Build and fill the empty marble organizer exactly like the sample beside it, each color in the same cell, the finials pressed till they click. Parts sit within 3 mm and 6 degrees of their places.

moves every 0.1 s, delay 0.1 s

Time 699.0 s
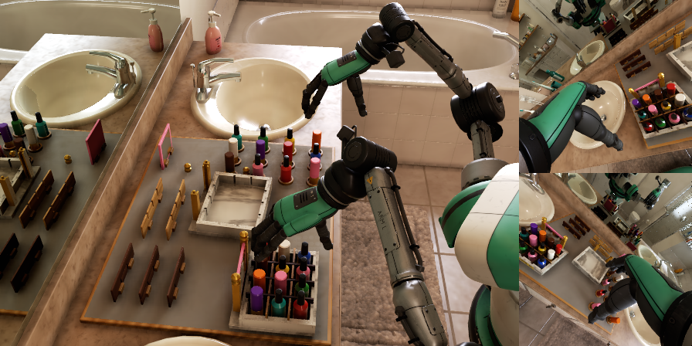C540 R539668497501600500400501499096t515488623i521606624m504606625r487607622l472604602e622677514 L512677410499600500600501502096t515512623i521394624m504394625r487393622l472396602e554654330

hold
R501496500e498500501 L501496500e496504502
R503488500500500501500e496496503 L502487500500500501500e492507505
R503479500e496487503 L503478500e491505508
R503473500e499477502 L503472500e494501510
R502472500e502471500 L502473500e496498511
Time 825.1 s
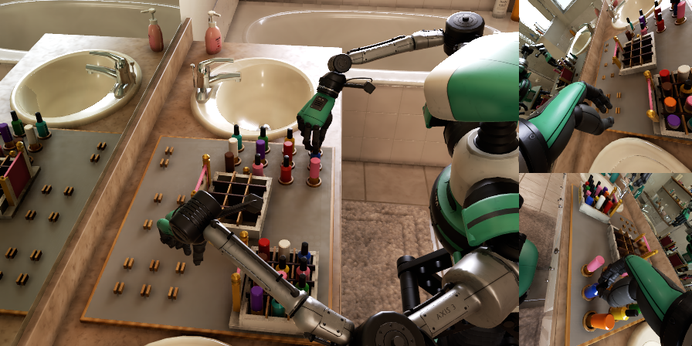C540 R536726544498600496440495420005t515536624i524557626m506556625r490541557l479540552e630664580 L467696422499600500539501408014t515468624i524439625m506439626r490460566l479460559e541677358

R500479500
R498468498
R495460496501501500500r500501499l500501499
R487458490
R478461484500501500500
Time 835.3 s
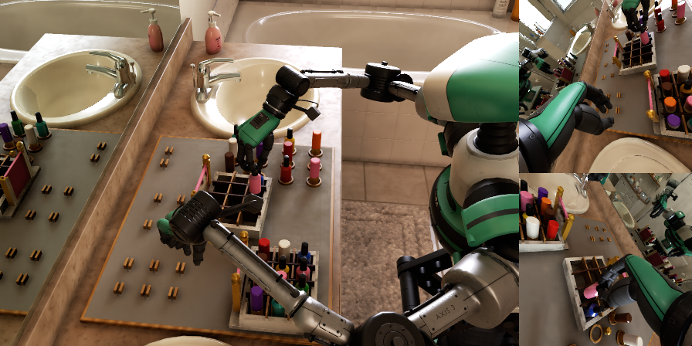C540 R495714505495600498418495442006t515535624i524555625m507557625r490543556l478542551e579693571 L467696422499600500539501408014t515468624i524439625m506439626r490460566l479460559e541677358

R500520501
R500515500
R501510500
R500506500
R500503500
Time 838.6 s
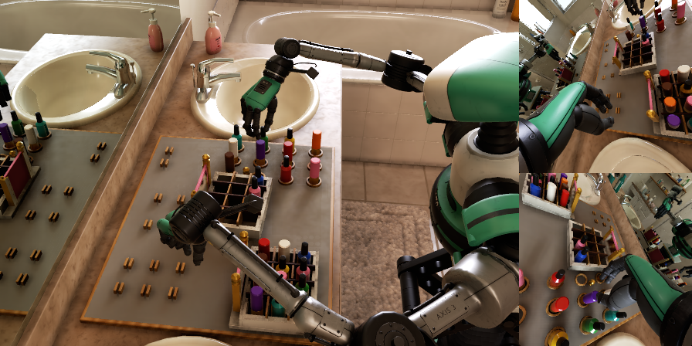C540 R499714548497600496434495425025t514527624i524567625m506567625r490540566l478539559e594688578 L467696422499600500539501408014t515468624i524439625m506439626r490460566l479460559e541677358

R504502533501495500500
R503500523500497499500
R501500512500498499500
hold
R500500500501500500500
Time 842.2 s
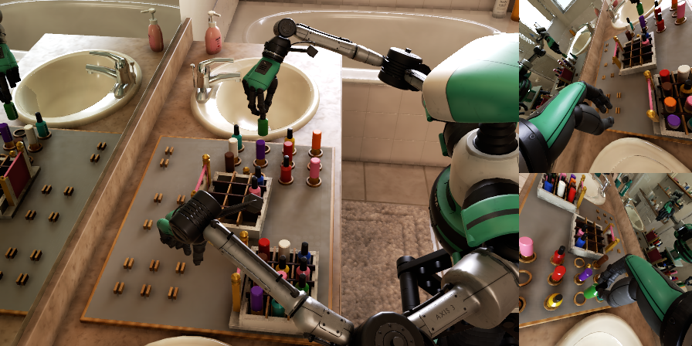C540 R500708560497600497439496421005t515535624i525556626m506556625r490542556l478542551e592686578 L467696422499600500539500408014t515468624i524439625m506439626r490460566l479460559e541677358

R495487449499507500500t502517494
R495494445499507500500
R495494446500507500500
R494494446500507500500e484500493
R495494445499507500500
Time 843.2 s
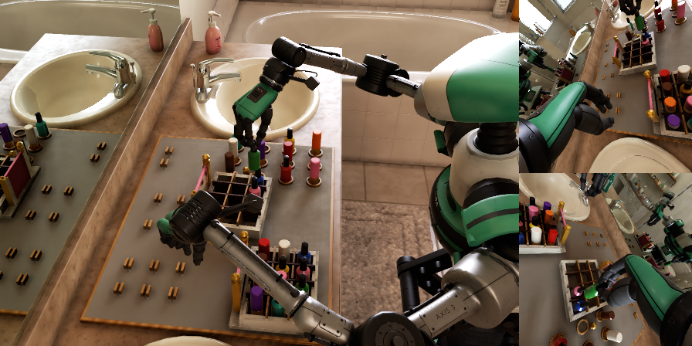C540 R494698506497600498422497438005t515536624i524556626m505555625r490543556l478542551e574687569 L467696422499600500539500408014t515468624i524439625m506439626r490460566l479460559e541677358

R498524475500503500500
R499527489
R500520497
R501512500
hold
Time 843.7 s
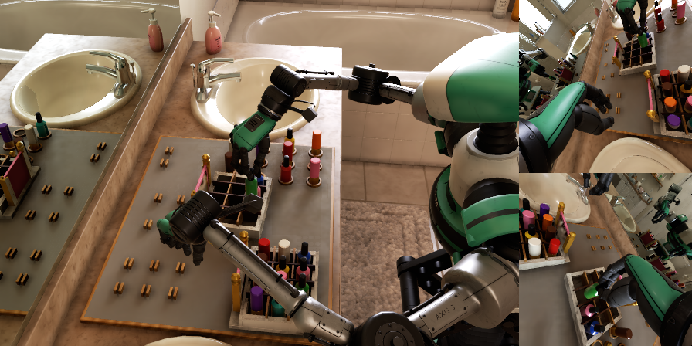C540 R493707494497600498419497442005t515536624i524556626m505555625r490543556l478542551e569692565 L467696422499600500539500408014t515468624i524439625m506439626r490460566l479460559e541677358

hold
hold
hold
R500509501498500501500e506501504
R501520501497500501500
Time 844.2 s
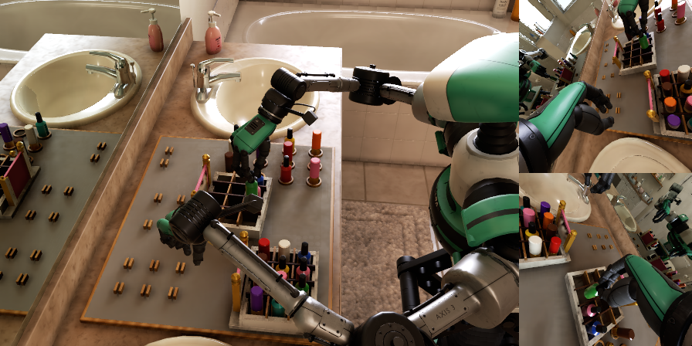C540 R493709494497600498419496442005t515536624i524556626m505555625r490543556l478542551e570692565 L467696422499600500539501408014t515468624i524439625m506439626r490460566l479460559e541677358

R501525501498500501500
R501525500
R500520500
R500515499
R500510500
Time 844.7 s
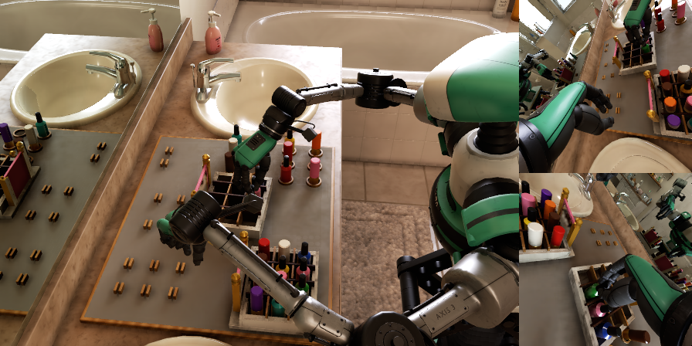C540 R493721494496600496419494442005t515536624i524556626m505555625r490543556l478542551e574696567 L467696422499600500539500408014t515468624i524439625m506439626r490460566l479460559e541677358

R500506500
R500503500
R501502500t501512496i498492497m500495497
Rt500504499i499497499m500498499
R500502500t500499500i500501500m500501500
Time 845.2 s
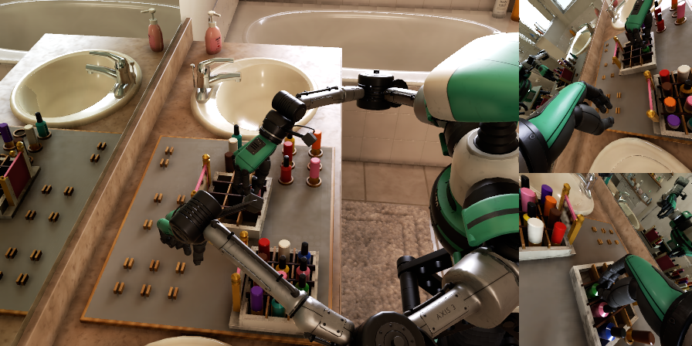C540 R493723494495600495419494442005t514535624i524556626m505556625r490543556l478542551e575697567 L467696422499600500539501408014t515468624i524439625m506439626r490460566l479460559e541677358

Rt500499500i500501500m500501500
Rt500498500i500502500m500502500
Rt500498500i500502500m500503500
Rt501495500i500507500m500507500r500499501l500499501
Rt501494500i500508499m500508500r500499502l500500503
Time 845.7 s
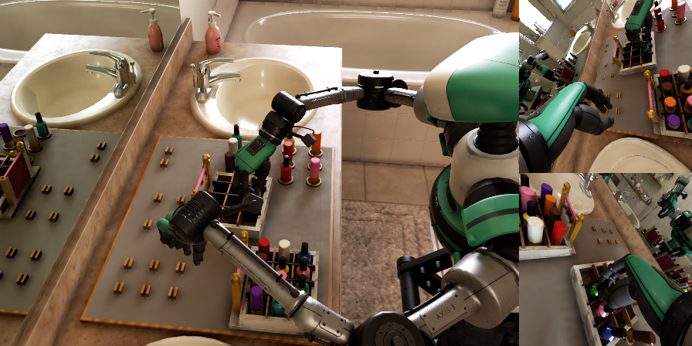C540 R493724494496600496419494442012t514532624i524559626m505559625r490543556l478542551e575697567 L467696422499600500539500408014t515468624i524439625m506439626r490460566l479460559e541677358

Rt501497500i500506499m501505500r500498506l500499504
Rt500499500i500502500r500499504l501497504
Rl501498505
Rr501499503
hold
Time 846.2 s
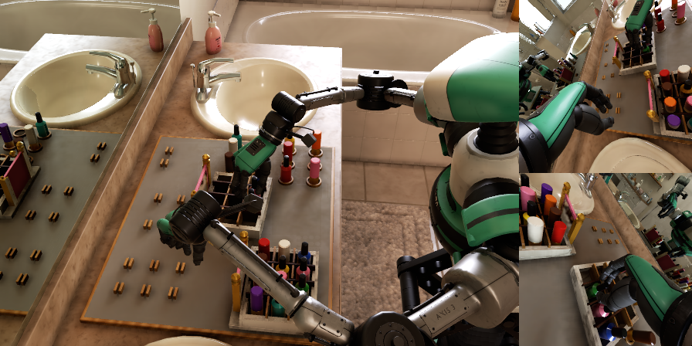C540 R493724494496600496419494442023t515528624i524566626m506565625r490541561l478539557e575697567 L467696422499600500539501408014t515468624i524439625m506439626r490460566l479460559e541677358

Rr500499503l501500502
hold
R501497500r500500502
R501487500r500501501
R499476504t500497500i500503500m500503500r500501501
R495474519t500492500i500507500m500508500
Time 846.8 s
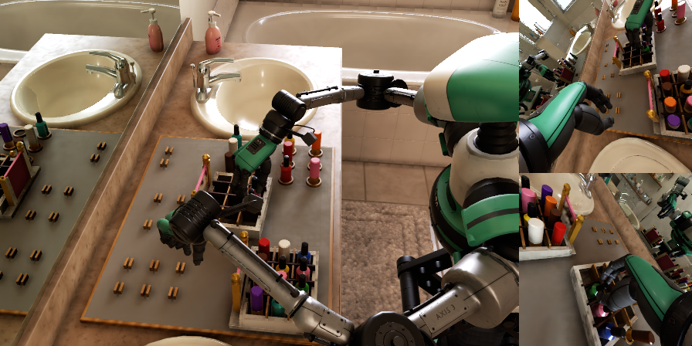C540 R493722494496600496419494442023t515528624i524566626m506565625r490540565l479539560e574697567 L467696422499600500539500408014t515468624i524439625m506439626r490460566l479460559e541677358

R492479536501499499500t500493500
R489487548
R487493553501499498500
R487498554502499498500
R487499554502498499500e506492506
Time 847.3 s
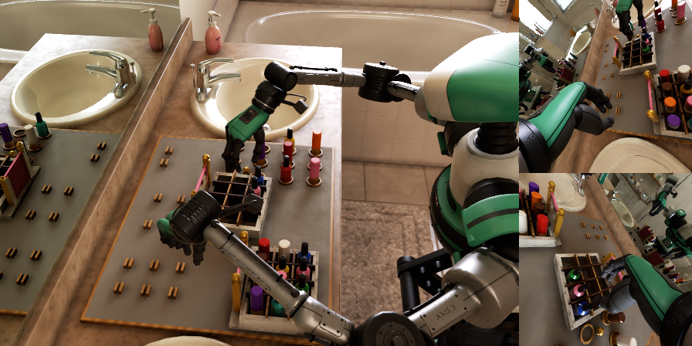C540 R489713513497600496419496441037t515521624i524573626m506573625r490540566l479539560e577692570 L467696422499600500539501408014t515468624i524439625m506439626r490460566l479460559e541677358

R487500554502498499500
R487500553
R488502548502499499500
R490505542
R493507530
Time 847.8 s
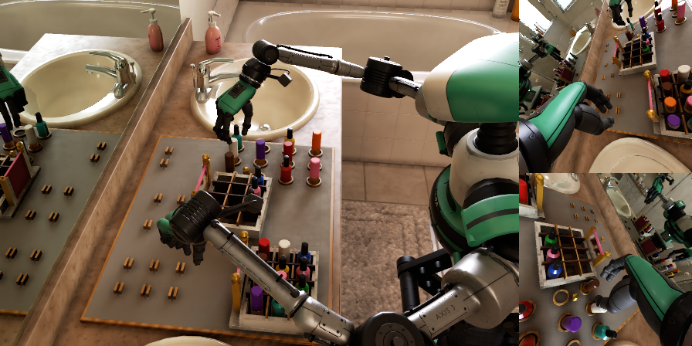C540 R482713540500600499421499439037t515520624i524573626m506573625r490540566l479539560e578689571 L467696422499600500539501408014t515468624i524439625m506439626r490460566l479460559e541677358

R495507520501500500500
R498505510
hold
hold
hold
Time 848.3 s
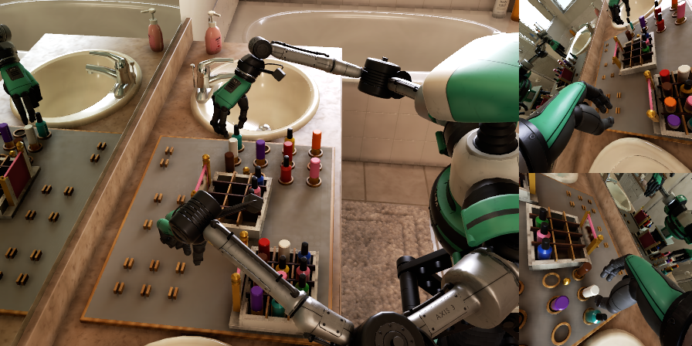C540 R480716550500600500421500438037t515520624i524573626m506573625r490540566l479539560e577690571 L467696422499600500539501408014t515468624i524439625m506439626r490460566l479460559e541677358

hold
R500511500
R500521500501499499500t500503500i500496500m500498500
R500523500t500505500i500494500m500495500
R500518500500500500500i500494500
R500513500t500504500i500494500m500495500
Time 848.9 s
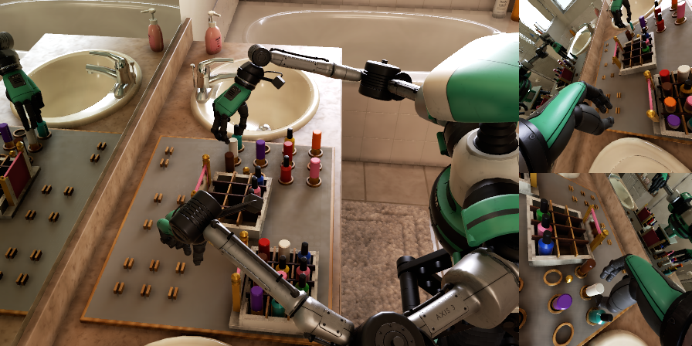C540 R480722550501600501422502438032t515523624i524569626m506571625r490540566l479539560e578692570 L467696422499600500539500408014t515468624i524439625m506439626r490460566l479460559e541677358

R501508500t500504500i500494500m500495500
Ri500494500m500495500
R500501500t500504500i500494500m500495500
Rt500499500i500499499m500495500
Rm500495500
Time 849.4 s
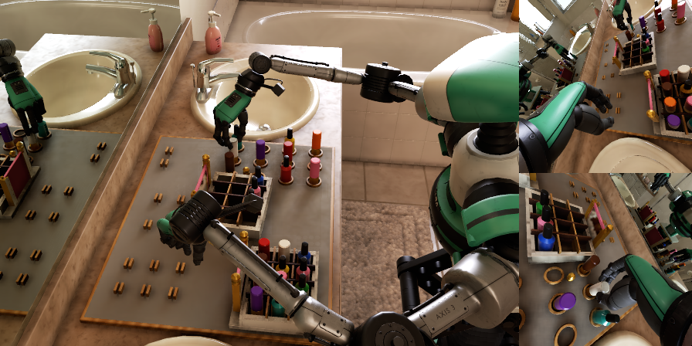C540 R480726550501600501422501438020t515527624i524561626m506563625r490540566l479539560e579693571 L467696422499600500539501408014t515468624i524439625m506439626r490460566l479460559e541677358

Rt501507499i499495499m500499499l500500499
Rt501515496i499492498m500498498r500500497l500500497
Rt501513497
Rt501513497i499492498m500495498r500500497l501500497
Rt502512497r500500497l501501497
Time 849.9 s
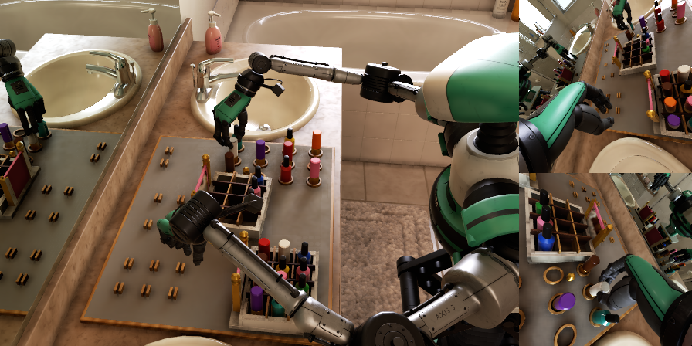C540 R480726550501600501422501438018t514528624i524560626m506563625r490540564l479539557e578693571 L467696422499600500539501408014t515468624i524439625m506439626r490460566l479460559e541677358

Rr500500497
Rr500500497l500500498
Ri498492497r500500497l500500498
hold
Rr500501498l500501498
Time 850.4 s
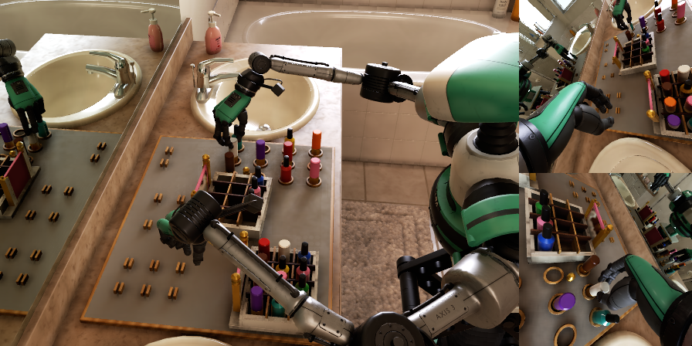C540 R480726550501600501422501438017t514528624i524559626m507562625r491540559l479540553e578693571 L467696422499600500539501408014t515468624i524439625m506439626r490460566l479460559e541677358

R501498500
R501490500t503513496
R500479500t503514496r499501499l500501499
R500469498
R501462495500501500500i498491497r499501499e495485500
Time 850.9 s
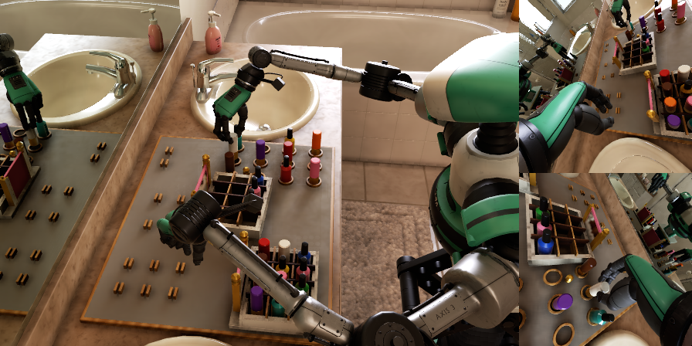C540 R480721550501600501422501438017t515528624i524560626m507562625r490541557l478541551e578692571 L467696422499600500539500408014t515468624i524439625m506439626r490460566l479460559e541677358

R503458487t503514496m499494498r500502499e495484500
R505459479500501500500t503515496
R506470467500501500500i498490497
R507482458500502500500
R508495453t502516496
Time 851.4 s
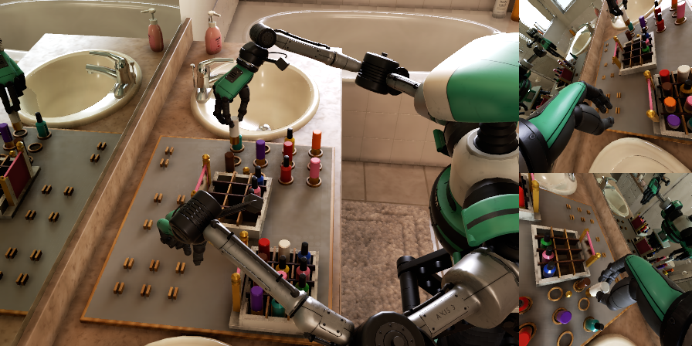C540 R482702539500600501420501440017t515528624i524560626m506562625r490543556l478542551e575686570 L467696422499600500539500408014t515468624i524439625m506439626r490460566l479460559e541677358

R509503454500502500500t502517495i498489496m500494497
R508509460
R506512468499501500500t503517495
R504514480
R502514491e503502501
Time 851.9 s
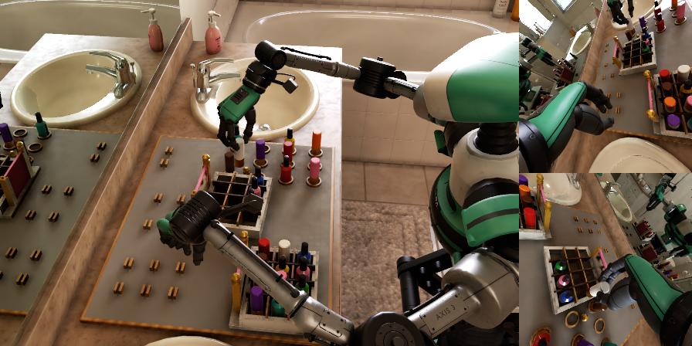C540 R485706519500600501419501442016t515529624i525559626m506561625r490543556l478542551e573688569 L467696422499600500539501408014t515468624i524439625m506439626r490460566l479460559e541677358

R501509498
hold
hold
hold
hold
R500509500498500498500
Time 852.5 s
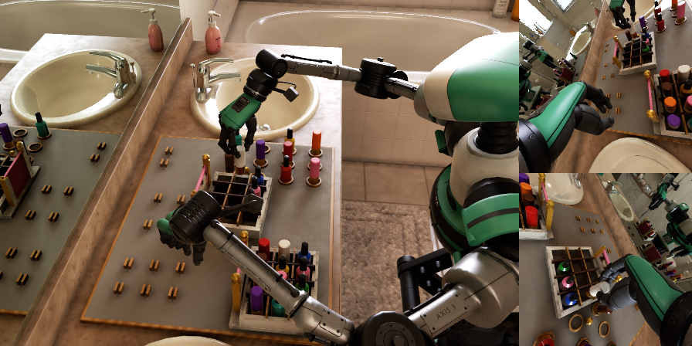C540 R486709517500600500419501442016t515529624i525559626m506561625r490543556l478542551e574689569 L467696422499600500539501408014t515468624i524439625m506439626r490460566l479460559e541677358

R500519500497500497500
R500525500
R500524500
R501521500
R501515500
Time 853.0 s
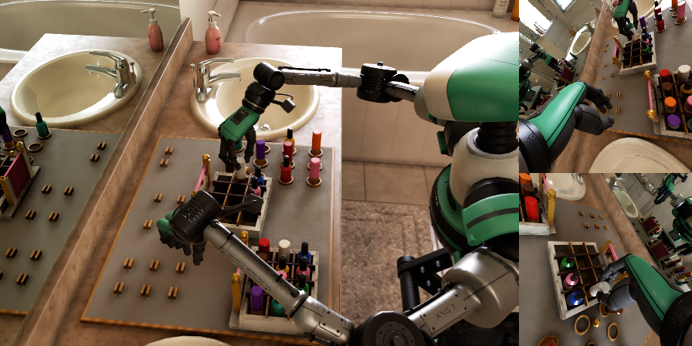C540 R486719517503600498419501442016t515529624i525559626m506561625r490543556l478542551e576692569 L467696422499600500539500408014t515468624i524439625m506439626r490460566l479460559e541677358

R501509500i497488495m500495498
R500506500
R500504500
R500502500t502513497i498491497m500496499
Rt501504499i499497499m500499499
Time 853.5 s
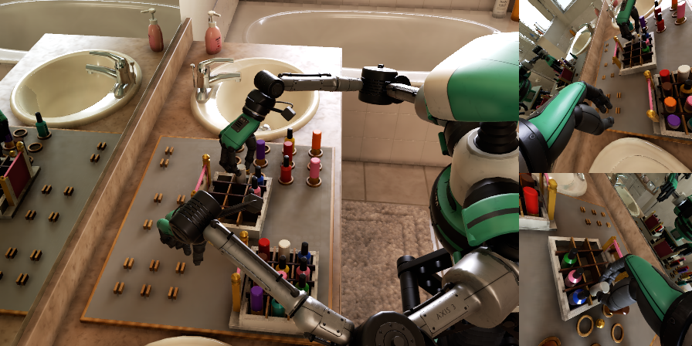C540 R486723517503600498419501442017t515528624i524559625m506561625r490543556l478542551e577694569 L467696422499600500539501408014t515468624i524439625m506439626r490460566l479460559e541676358

Rt500499500i500501500m500501500
Rt500499500i500501500m500501500
Rt500499500i500502500m500502500
Rt500498500i500502500m500503500
Rt500495500i500507500m500506500r500499501l500499501
Ri500509500m500506500r500499502
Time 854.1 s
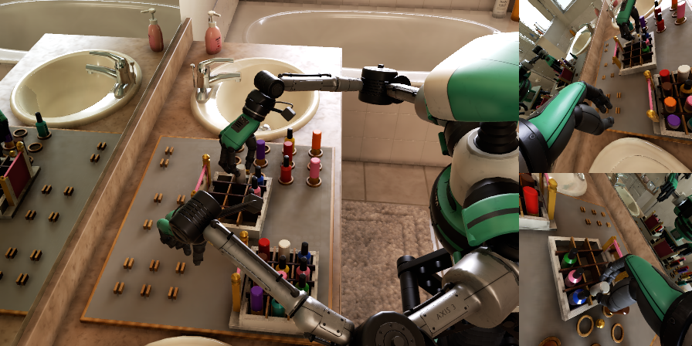C540 R486723517503600498419501442023t515525624i525562626m506565625r490543556l478542551e577694569 L467696422499600500539501408014t515468624i524439625m506439626r490460566l479460559e541677358

Rt500498500i499507500r500498506l501498505
Rt500501500r500499504l501499504
Rl501498504
R500500500r500498503l501499503
Rr500498503
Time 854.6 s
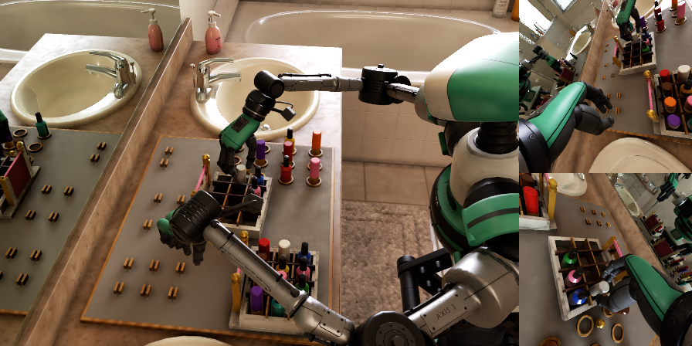C540 R486723517503600498419501442032t515523624i524571626m506570625r490541561l479539556e577694569 L467696422499600500539501408014t515468624i524439625m506439626r490460566l479460559e541677358

Rr500499503l500500502
hold
R501498500
R501487500r500501501l500501501
R504476502500498500500t500503500i500497500m500498501
R517472507500492501500m500499500
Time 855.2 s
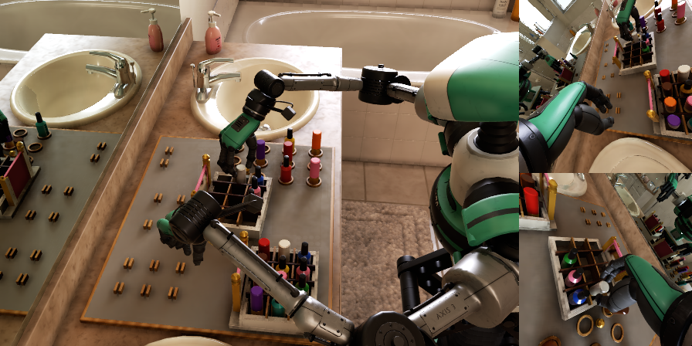C540 R486722517503600498419501442032t515523624i524571626m506570625r490540565l479539559e577694569 L467696422499600500539500408014t515468624i524439625m506439626r490460566l479460559e541677358

R531476514500486502500t501509498i500495499m500497499r500500499l500500499
R542485518500482503500t500502500i500498500m500498500r500500501l501500500
R546494520499481502500t500499500i501500500
R545501520499481502500i500501500l500500501
R540504518499483502500
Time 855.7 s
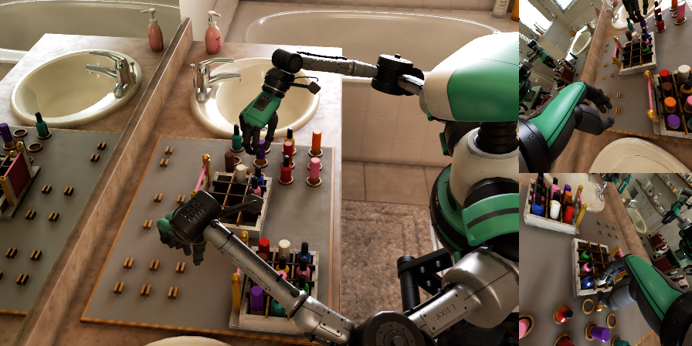C540 R502712524500600498435498424023t515528624i524567625m506567625r490540566l479539559e589690576 L467696422499600500539501408014t515468624i524439625m506439626r490460566l479460559e541677358

R530507513499487501500
R520509508499491500500
R510507504
hold
hold
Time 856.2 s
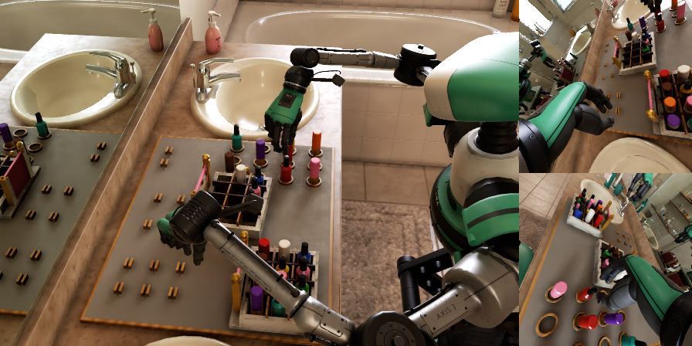C540 R515715530498600496451495413025t515527624i524567625m506567625r490540566l479539560e603685581 L467696422499600500539501408014t515468624i524439625m506439626r490460566l479460559e541677358

hold
hold
R501511500
R501521500501499500500t500502500i500498500m500497500
R501523500t500504500i500496500m500495500
R500518501i500496500m500495500
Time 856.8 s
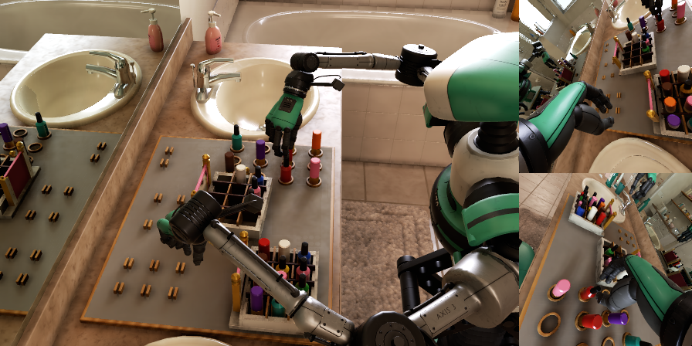C540 R516720530498600496452496412024t515527624i524567625m506566625r490540566l479539560e603686581 L467696422499600500539501408014t515468624i524439625m506439626r490460566l479460559e541677358

R500513501t500503500i500496500m500495500
R501509500t500503500i500495500m500495500
Rt500503500m500495500
Rt500503501i500495500m500495500
Rt500503500i500495500m500494499
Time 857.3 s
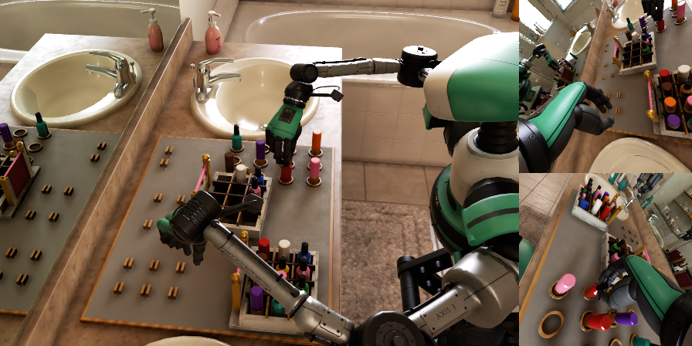C540 R516726530498600497452496412011t515532624i524559625m506558626r490540566l479539560e604687581 L467696422499600500539501408014t515468624i524439625m506439626r490460566l479460559e541677358

Rt500499500i500495500m500500499
R500500500t500503499i500499499m500498499
Rt501510497i499498498m500496498r500500499l500500499
Rt501515496i499496498m500493498r500500497l501500497
Ri499495498
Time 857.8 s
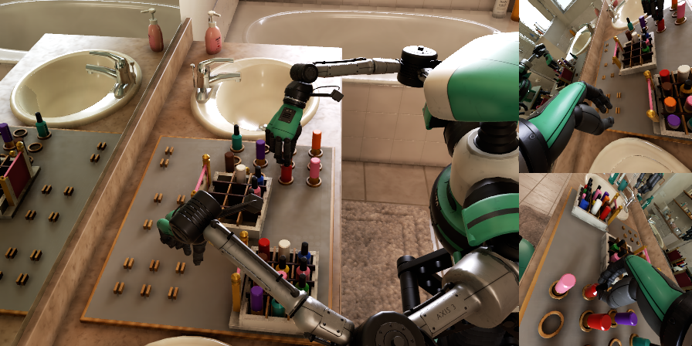C540 R516726530498600497452496412008t515533624i524556625m506556625r490540566l479539560e604687581 L467696422499600500539501408014t515468624i524439625m506439626r490460566l479460559e541677358

Ri499494498m499493497r500500497l501500497
Rr500500497l501500497
Rr500500497
Rr500500497l500500498
hold
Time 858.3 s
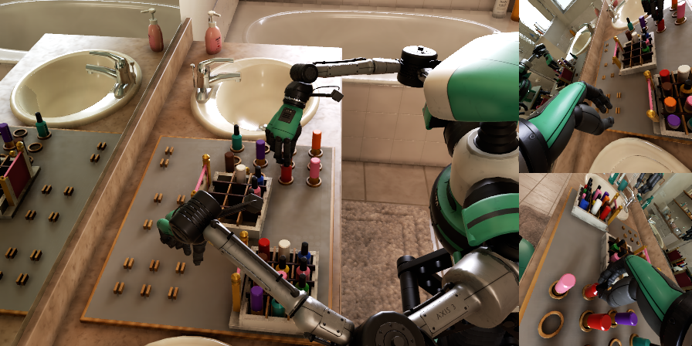C540 R516726530498600497452496412006t515535624i524556625m506556626r491540561l480539555e604687581 L467696422499600500539501408014t515468624i524439625m506439626r490460566l479460559e541677358

Rr500500497l500500498
R500498500
R500489500e499495501
R500478500r499501499l500501499
R499466498
R498459495500501499500
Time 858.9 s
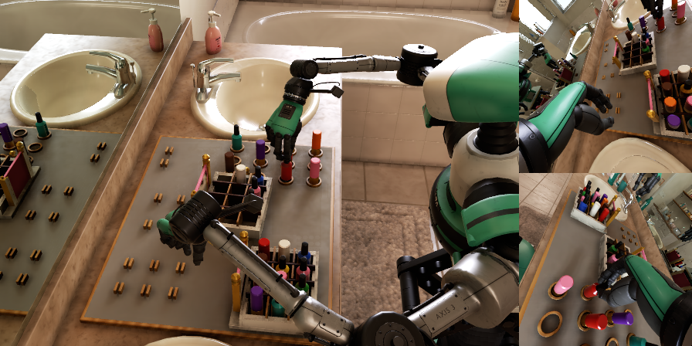C540 R515722531498600497452496412006t515535624i524556625m506556626r490540558l479540552e604685581 L467696422499600500539500408014t515468624i524439625m506439626r490460566l479460559e541677358

R494456488500505499500r500502499l500501499
R490459478500509500500t500514495i498493498m500492496
R484472467500511500500t501516495m500491496l500501499
R479485459500511500500t501517494i498492497m500491495r500501499
R477492454500511500500
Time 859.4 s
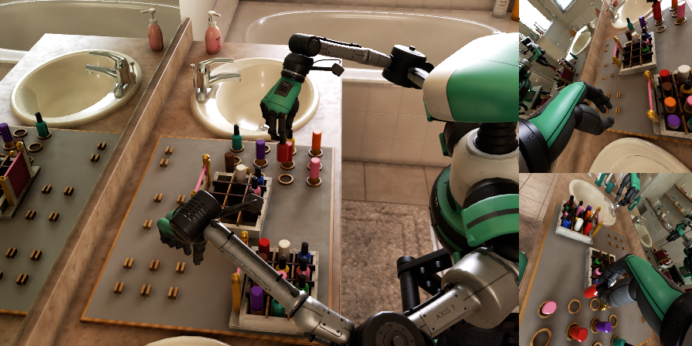C540 R511702522498600497443497418006t515535624i524556625m506556626r490542556l478541551e593686579 L467696422499600500539500408014t515468624i524439625m506439626r490460566l479460559e541677358

R476493454500512501500e463501482
R477493454500512501500
R477493454500512501500
R477497454499512501500
R478501457499511501500
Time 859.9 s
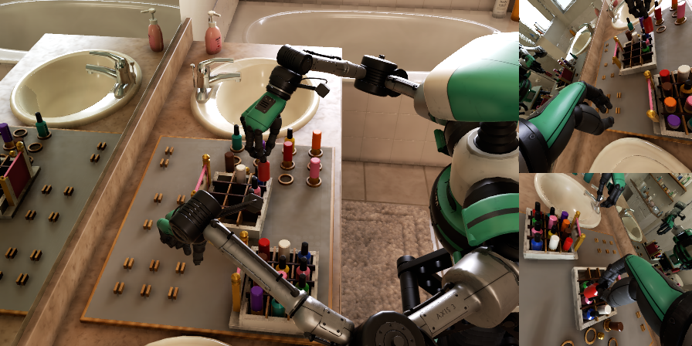C540 R499698498498600498427497432006t515535624i524556625m506556625r490543556l478542551e572687568 L467696422499600500539500408014t515468624i524439625m506439626r490460566l479460559e541676358

R484513468500509501500
R490524480500506501500
R496527491
R499520498t500514495i499494498m499492496
R500511501t500511497i499495499m499493497
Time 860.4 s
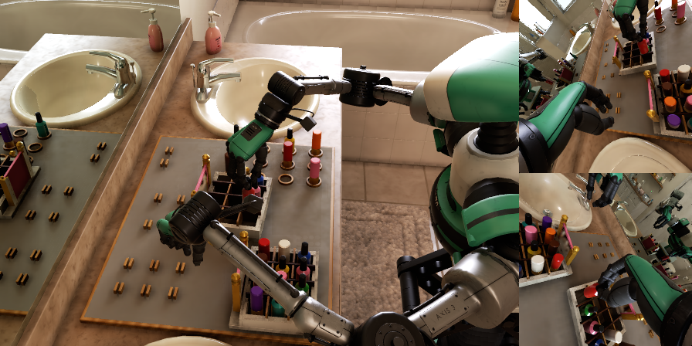C540 R491706483497600498419496442006t515535624i524556625m506556625r490543556l478542551e563690559 L467696421499600500539500408014t515468624i524439625m506439626r490460566l479460559e541677358

hold
Ri499495498
Rt500512496
hold
hold
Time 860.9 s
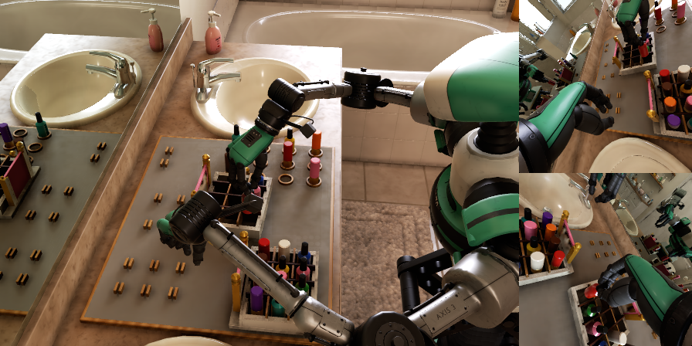C540 R491709483496600498419496442006t515534624i524556625m506556626r490543556l478542551e564691559 L467696421499600500539501408014t515468624i524439625m506439626r490460566l479460559e541677358

R501508500499500500500
R501518500498500499500
R501524500
R500524501499500500500e506507504
R500520500
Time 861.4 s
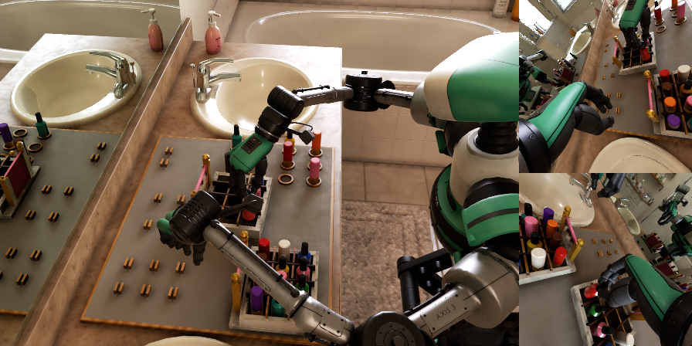C540 R491715483497600496419496442006t515535624i524556625m506556626r490543556l478542551e565694560 L467696422499600500539501408014t515468624i524439625m506439626r490460566l479460559e541677358

R501515500
R501509500
R500506500
R500503500
R500502500t500509498i499496499m500495498
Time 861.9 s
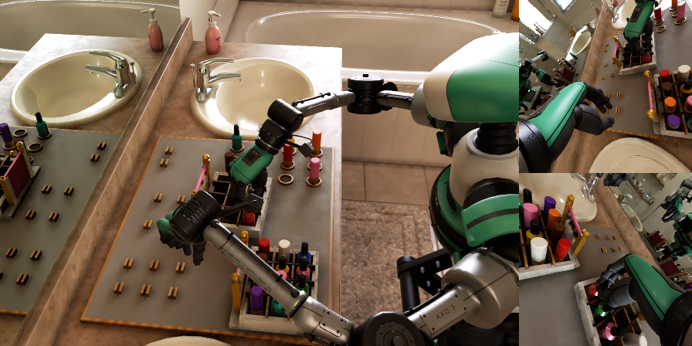C540 R491722483497600496419495442006t515535624i524556625m506556626r490543556l478542551e567697561 L467696422499600500539501408014t515468624i524439625m506439626r490460566l479460559e541677358

R500501500t500503499i500499499m500498499
Rt500499500i500501500m500501500
Rt500499500i500501500m500501500
Rt500498500i500502500m500502500
Rt500498500i500503500m500502500
Rt500495500i500507500m500508500r500499501l500499501
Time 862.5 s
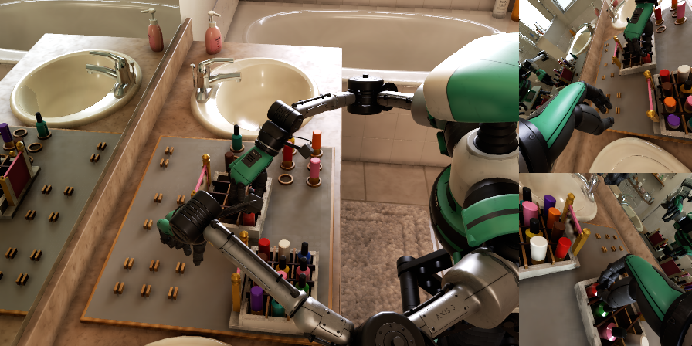C540 R491723483497600496419495442010t515533625i524558625m506557626r490543556l478542551e567697561 L467696422499600500539501408014t515468624i524439625m506439626r490460566l479460559e541677358

Rt500495500i500507500m500508500r500497503
Rt500497500r500498506l500499504
Ri499502500
Rr500500503l501499506
Rm501500499r500500502
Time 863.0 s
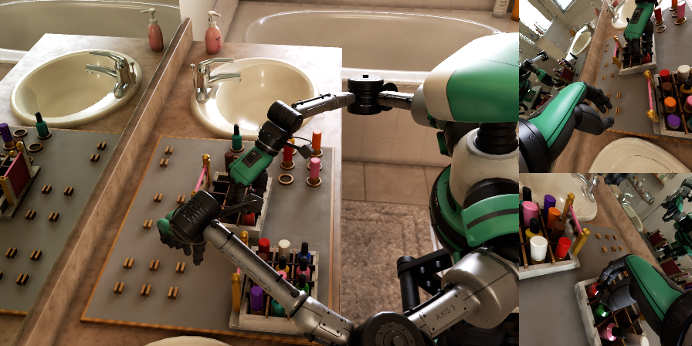C540 R491723483497600496419495442023t515528625i524565625m506566626r490540561l478540554e567697561 L467696422499600500539501408014t515468624i524439625m506439626r490460566l479460559e541677358

Rr500500502l501499504
Rr500500502
Rr500500502
R501497500r500500502
R501487500
R502476504500499500500t500499500i500502500m500501500
